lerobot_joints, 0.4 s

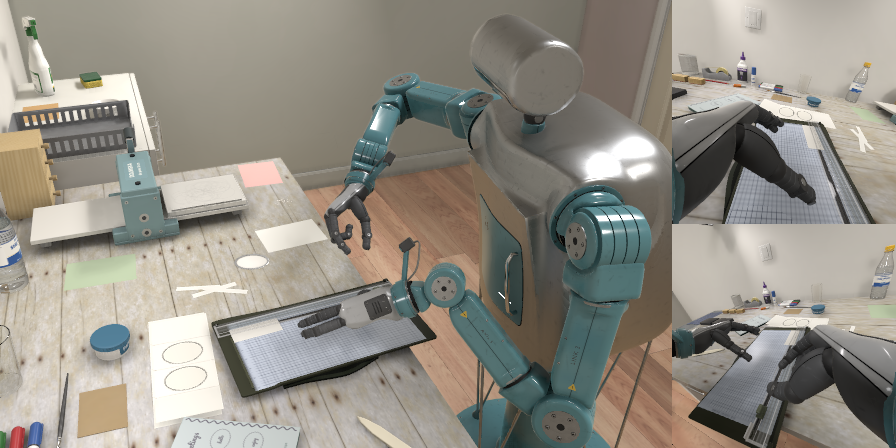R joints 84 76 -88 139 -120 23 -101, 418 -109 110, -18 76 -63, 97 23 0, 15, tips 15 26 124, 15 67 125, 6 44 75. L joints 18 13 -35 138 -16 -74 87, 498 55 73, 47 -64 -61, -84 -54 -9, 96, tips 15 12 123, 21 -106 124, 4 -106 125. Torso joints 167. Camera 642 968 800, -15 -85 -50, -99 17 -1
{"right_j1.pos": 84.4, "right_j2.pos": 75.7, "right_j3.pos": -88.2, "right_j4.pos": 139.2, "right_j5.pos": -120.3, "right_j6.pos": 22.5, "right_j7.pos": -101.2, "right_grip.pos": 15, "right_thumb_x.pos": 15.2, "right_thumb_y.pos": 25.8, "right_thumb_z.pos": 124.3, "right_index_x.pos": 15.1, "right_index_y.pos": 67.2, "right_index_z.pos": 125.5, "right_middle_x.pos": 6.2, "right_middle_y.pos": 43.8, "right_middle_z.pos": 74.6, "left_j1.pos": 18.0, "left_j2.pos": 12.5, "left_j3.pos": -35.3, "left_j4.pos": 137.7, "left_j5.pos": -16.0, "left_j6.pos": -74.4, "left_j7.pos": 87.2, "left_grip.pos": 100, "left_thumb_x.pos": 15.1, "left_thumb_y.pos": 11.9, "left_thumb_z.pos": 123.1, "left_index_x.pos": 21.2, "left_index_y.pos": -105.6, "left_index_z.pos": 124.2, "left_middle_x.pos": 4.1, "left_middle_y.pos": -106.2, "left_middle_z.pos": 125.3, "t1.pos": 166.8}

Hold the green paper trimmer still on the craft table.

{"right_j1.pos": 84.6, "right_j2.pos": 74.6, "right_j3.pos": -88.3, "right_j4.pos": 139.1, "right_j5.pos": -120.0, "right_j6.pos": 23.2, "right_j7.pos": -101.3, "right_grip.pos": 15, "right_thumb_x.pos": 14.7, "right_thumb_y.pos": 26.0, "right_thumb_z.pos": 124.6, "right_index_x.pos": 14.5, "right_index_y.pos": 67.7, "right_index_z.pos": 125.1, "right_middle_x.pos": 6.1, "right_middle_y.pos": 43.8, "right_middle_z.pos": 74.6, "left_j1.pos": 18.6, "left_j2.pos": 12.9, "left_j3.pos": -36.4, "left_j4.pos": 137.4, "left_j5.pos": -16.3, "left_j6.pos": -75.0, "left_j7.pos": 88.0, "left_grip.pos": 100, "left_thumb_x.pos": 15.1, "left_thumb_y.pos": 11.9, "left_thumb_z.pos": 123.1, "left_index_x.pos": 21.2, "left_index_y.pos": -105.6, "left_index_z.pos": 124.3, "left_middle_x.pos": 4.1, "left_middle_y.pos": -106.1, "left_middle_z.pos": 125.3, "t1.pos": 166.8}
